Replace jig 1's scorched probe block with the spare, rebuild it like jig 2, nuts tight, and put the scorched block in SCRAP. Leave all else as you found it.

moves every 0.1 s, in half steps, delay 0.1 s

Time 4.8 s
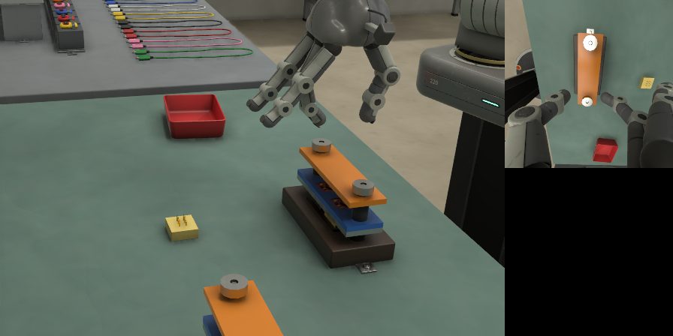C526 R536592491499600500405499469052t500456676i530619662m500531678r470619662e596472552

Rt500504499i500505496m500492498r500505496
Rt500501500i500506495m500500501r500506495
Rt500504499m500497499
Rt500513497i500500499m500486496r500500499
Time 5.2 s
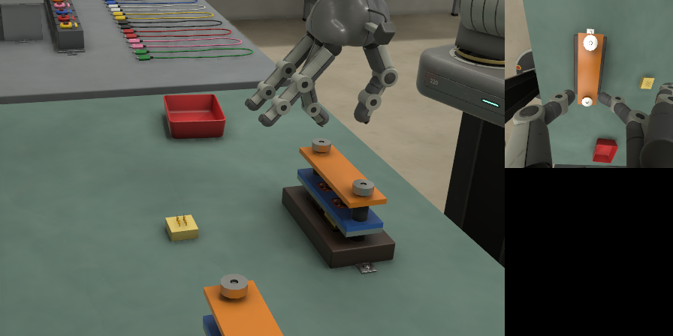C526 R536592491500600500405500469042t500463676i530623659m500528678r470623659e596472552

Rt500504500i500501499m500503500r500501499
hold
R497504509500520500500
R494510519500550500500
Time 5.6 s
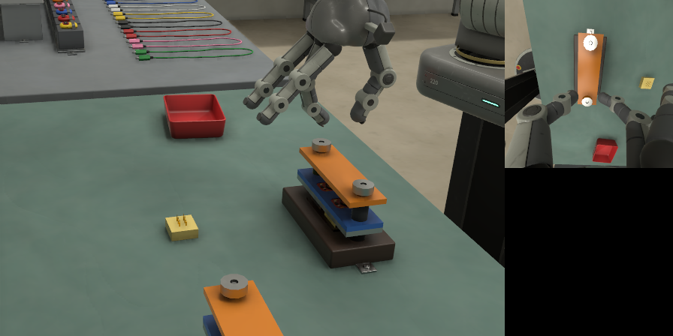C526 R536592492499600500404500471037t500468675i530625657m500529677r470625657e596472552

R491514528499572498500
R488516532499584498500
R488520535500590500500
R488524535501592502500
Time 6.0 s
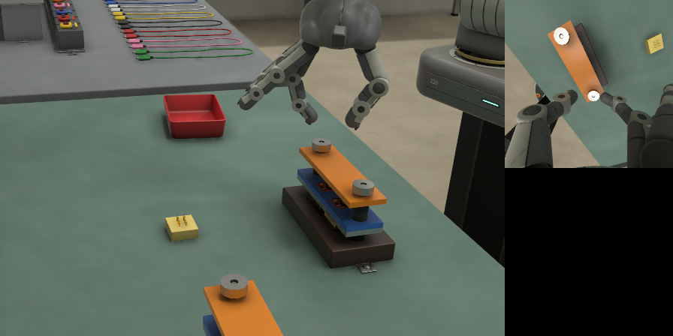C526 R534596498500600500404500528040t500467676i530625657m500531678r470625657e596472552

R490528531500580500500
R491534526500564500500
R494534516500538500500
R499530506500514500500
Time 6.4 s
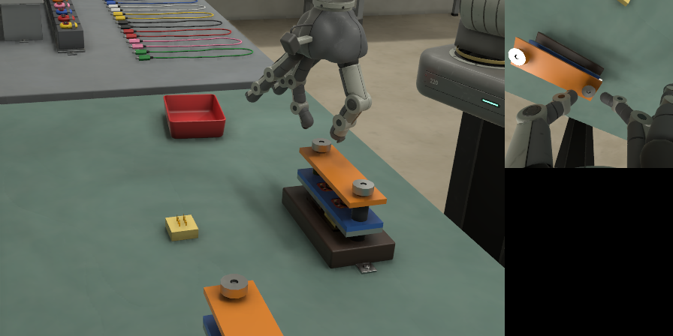C526 R532603505500600500434500575040t500467676i530625657m500531678r470625657e595473552

R501518502
hold
hold
hold
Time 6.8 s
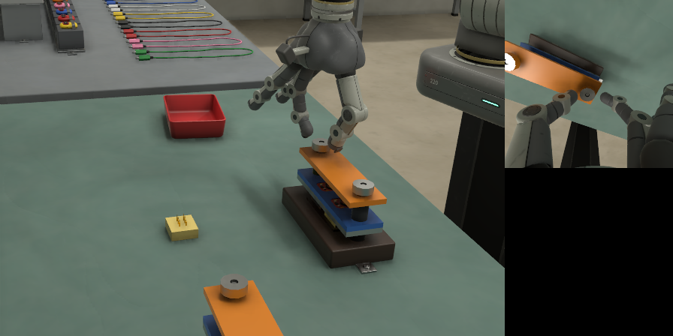C526 R532606505500600500436500577040t500467676i530625657m500531678r470625657e593474550

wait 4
R499504498
R499506498
R500506500
R502506499
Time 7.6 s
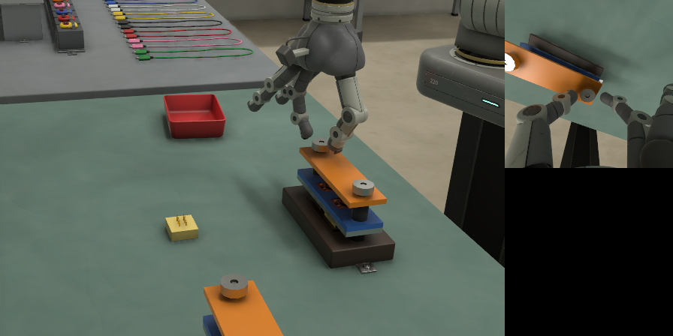C526 R532607505500600500436500577040t500467676i530625657m500531678r470625657e592474549

R502506499
R500506500
R500506500
R500506500
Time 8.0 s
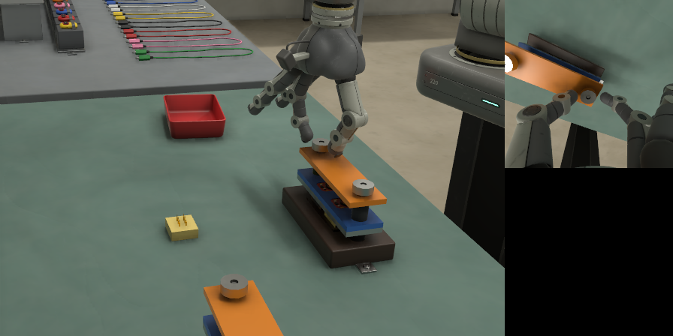C526 R532608505500600500436500577040t500467676i530625657m500531678r470625657e592474549

R500506500
R501506502
R500508503
R500500500
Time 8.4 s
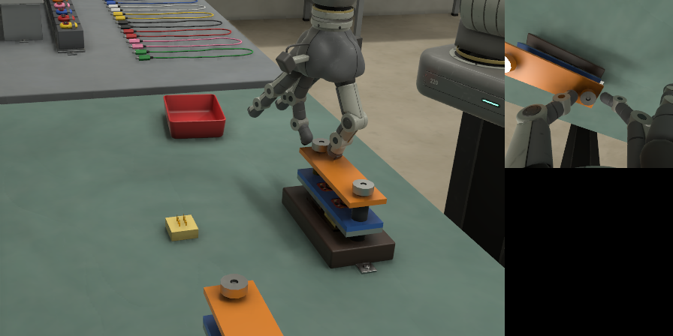C526 R532609504500600499436501577040t500468676i530625657m500531678r470625657e591474548

hold
hold
hold
hold
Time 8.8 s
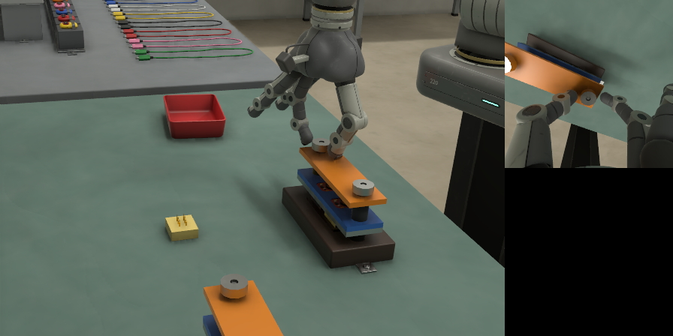C526 R532609504500600500436500577041t500467676i530625657m500531678r470625657e591474548

hold
R500500503t500501500m500499500
R500500503500498500500t500504500m500496500
R500500500
Rt500504500m500496500
R500498500501498502500t500504500m500496500
